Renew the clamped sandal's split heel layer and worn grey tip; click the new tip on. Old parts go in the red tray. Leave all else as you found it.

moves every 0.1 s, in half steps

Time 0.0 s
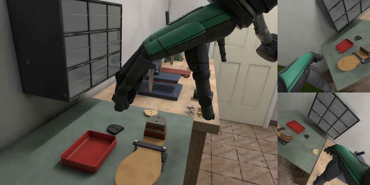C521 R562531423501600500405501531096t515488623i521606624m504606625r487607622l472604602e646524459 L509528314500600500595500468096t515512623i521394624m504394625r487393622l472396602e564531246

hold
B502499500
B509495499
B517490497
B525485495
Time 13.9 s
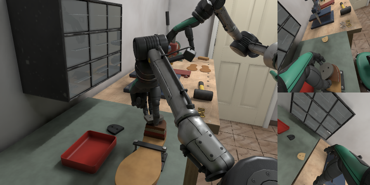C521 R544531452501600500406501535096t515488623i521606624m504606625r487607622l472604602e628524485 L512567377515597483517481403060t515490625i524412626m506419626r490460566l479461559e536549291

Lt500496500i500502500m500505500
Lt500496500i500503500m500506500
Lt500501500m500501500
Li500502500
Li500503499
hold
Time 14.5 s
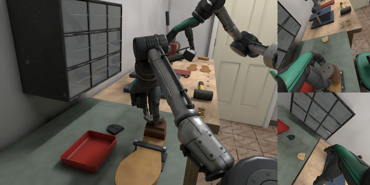C521 R544531452501600500406501535096t515488623i521606624m504606625r487607622l472604602e628524485 L512567377515597483517481403054t515489625i524418625m506422626r490460566l479461559e536549291

Li500504500
Lt500502500i500498500m500493499
Lt500504500i500495500m500489499
Lm500492500
Lm500498500
Lt500497500i500504500m500503500
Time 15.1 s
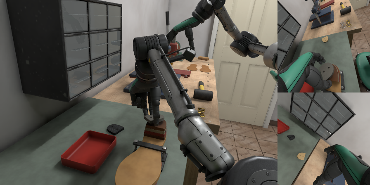C521 R544531452501600500406501535096t515488623i521606624m504606625r487607622l472604602e628524485 L512567377515597483517481403064t515493625i524414625m506413625r490460566l479461559e536549291

L500500498t500495500i500506500m500505500
Lm500505500
L500498498t500496500i500505500m500505500
L500498498t500496500i500505500m500505500
Li500501500m500505500
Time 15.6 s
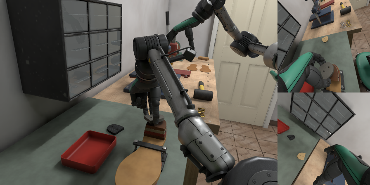C521 R544531452501600500406501535096t515488623i521606624m504606625r487607622l472604602e628524485 L512567376515597483517481403052t515487625i524421625m506420625r490460566l479461559e536549290

Lt500501500i500499500m500505500
Lt500497500i500502500m500501500
Lt500489499i499506500m500503499r500499498l500500498
Lt500482497i499509499m500507498r500500497l501500497
Lm500508498r500500497
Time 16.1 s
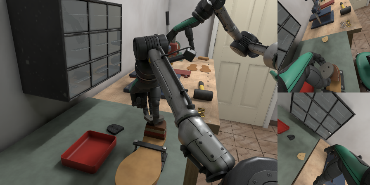C521 R544531452501600500406501535096t515488623i521606624m504606625r487607622l472604602e628524485 L512567376515597483517481403049t515485625i524421625m506421625r490460564l479461558e536549290

Lt501482497i499511499m500510498r500500497l501499497
L500494500r500500497
L500488500r500500497l500500498
L500484500r500500497l500500498
L500482500
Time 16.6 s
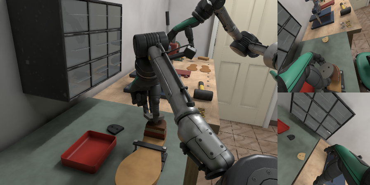C521 R544531452501600500406501535096t515488623i521606624m504606625r487607622l472604602e628524485 L512565376515597483517481403048t515485624i524422626m506422625r490460560l479460554e536548291

L500478500r500499497l500499498
L500476500
L500484500
Lr500499499l500499499
hold
hold
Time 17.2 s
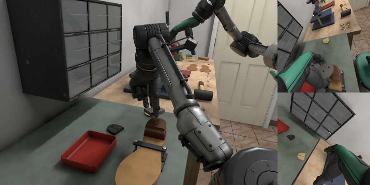C521 R544531452501600500406501535096t515488623i521606624m504606625r487607622l472604602e628524485 L512561376515597483517481403048t515485624i524422626m506422625r490458557l478459551e535547292

L482494498502500500500r499499499
L456492496505502503500e498488502
L426496493507504506500
L406504491509504506500
L395514491510504509500
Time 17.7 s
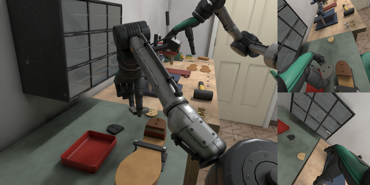C521 R544531451501600500406501535096t515488623i521606624m504606625r487607622l472604602e628524485 L498561375512598487516486402048t515485624i524422626m506422625r490458556l478458551e534545294

L394522490512504509500
L395536491512504509500
L402548490510504509500
L418562492510504510500
L436572494510504510500
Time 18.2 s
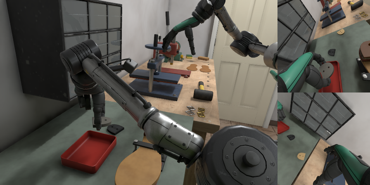C521 R544531452501600500406501535096t515488623i521606624m504606625r487607622l472604602e628524485 L472572373504600497513496401048t515485624i524422626m506422625r490458556l478458551e533545301

L460566497508504508500
L480552498507504506500
L494532499
L498518500502500502500
L500506500
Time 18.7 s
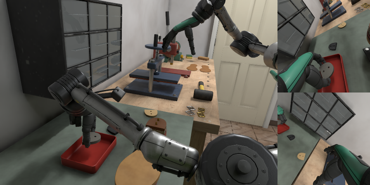C521 R544531452501600500406501535096t515488623i521606624m504606625r487607622l472604602e628524485 L466584372500600501510501401048t515485624i524422626m506422625r490458556l478458551e534550303

hold
hold
L500520498
L500540498500498500500t501487498i500507499m500507498r500499500
L500550498t500495500i500503500m500502500r500499500
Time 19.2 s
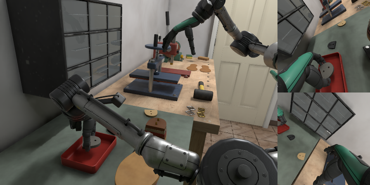C521 R544531452501600500406501535096t515488623i521606624m504606625r487607622l472604602e628524485 L466588372500600501511501401048t515485624i524422626m506422625r490458556l478458551e534552303

L498546498t500501500i500499500m500499500r500501500e505514495
L500530498t500501500i500498500r500501500
Lt500501500i500498500m500498500
Lt500502500i500498500m500498500
L500498500t500505500i500495500m500495500r500500501l500501501
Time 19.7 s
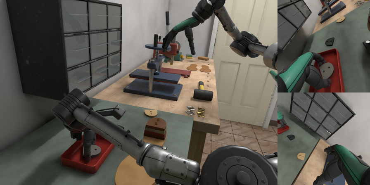C521 R544531452501600500406501535096t515488623i521606624m504606625r487607622l472604602e628524485 L466595372500600501511501401053t515488625i524419626m506420626r490458556l478458551e535554302

Lt500510500i500490500m500490500r500502503
Lt500508500r500501506l501502505
Lr500501504l501501504
Lr500500503
L500496500r500500502l500500502
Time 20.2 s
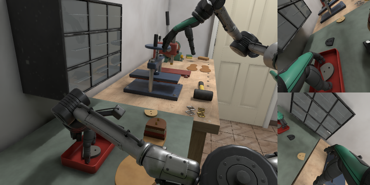C521 R544531452501600500406501535096t515488623i521606624m504606625r487607622l472604602e628524485 L466595372500600501511501401072t515497625i524410626m506410626r490460562l478460556e535554302

L500478500r500500502
L502458500t500501500i500499500m500499500r500500502l500500502
L504442499500502500500r500500502
L513434499500506500500m500499500r500500502l501500502
L535430500500512500500
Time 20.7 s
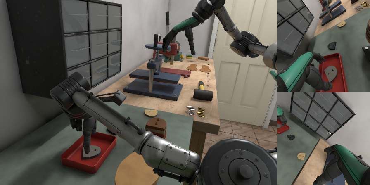C521 R544531452501600500406501535096t515488623i521606624m504606625r487607622l472604602e628524485 L467584372500600501509501400074t515498625i524409626m506409626r490460565l478461558e534550301

L559432503500518500500r500500501
L577436503500522500500
L589440504500524500500e506496464
L596448503500524498500e506496466
L598454504498524498500
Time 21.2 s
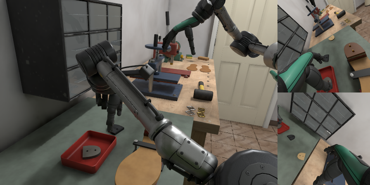C521 R544531452501600500406501535096t515488623i521606624m504606625r487607622l472604602e628524485 L486567373499600502490502400075t515498625i524409626m506409626r490460566l479461559e535549293

L600462504498524498500
L601468507500524498500
L597480506500522498500
L585496503500520498500
L557518503500516498500
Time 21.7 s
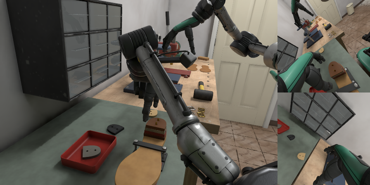C521 R544531452501600500406501535096t515488623i521606624m504606625r487607622l472604602e628524485 L511560375499600502471501404075t515498625i524409626m506409626r490460566l479461559e537551287

L530536503500510498500t500498500i500501500m500503500
L510544502t500496500i500503500m500505500
L504542501t500496500m500505500
L500526500t500496500i500503500m500505500
Lt500496500i500503500m500505500
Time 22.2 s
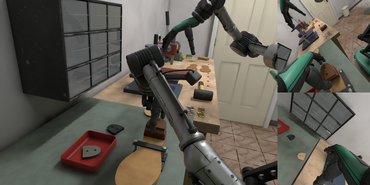C521 R544531452501600500406501535096t515488623i521606624m504606625r487607622l472604602e628524485 L515570375500600502466502406066t515494624i524412626m506414626r490460566l479461559e539555285

Lt500496500i500503500m500505500
Lt500496500i500503500m500505500
Lt500496500i500503500m500505500
Lt500496500i500503500m500505500
Lt500496500i500504500m500500499
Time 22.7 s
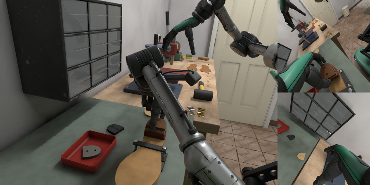C521 R544531452501600500406501535096t515488623i521606624m504606625r487607622l472604602e628524485 L515570375500600502467502406054t515488625i524417626m506421626r490460566l479461559e540555285

Lt500496500i500504500
Lt500501500i500504500
Lt500500499i500500499
L500496500t500493499i499503499m500504500r500500499
L500478500t501486498i499507499m500507499r500500497l500500497
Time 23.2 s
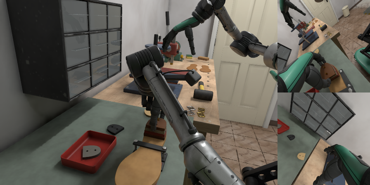C521 R544531452501600500406501535096t515488623i521606624m504606625r487607622l472604602e628524485 L515570375500600502467502406052t515487624i524419625m506421625r490460566l479461559e539555285

L500460500t501483498i499509499m500508498
L498454508r500500497
L494460519t501483497i499510499m500509498r500500497l501499498e484476527
L479464547t501483498l501499498e476472552
L467470572r500500497l501499498
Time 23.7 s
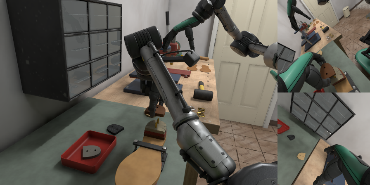C521 R544531451501600500406501535096t515488623i521606624m504606625r487607622l472604602e628524485 L513559380501600502467502406049t515485624i524420625m506422625r490460561l479460555e536550292

L461494590l500500498
L461520592t501482497r500499497l500500498
L466554576
L475580556m500508499r500499498l500499498
L485600531
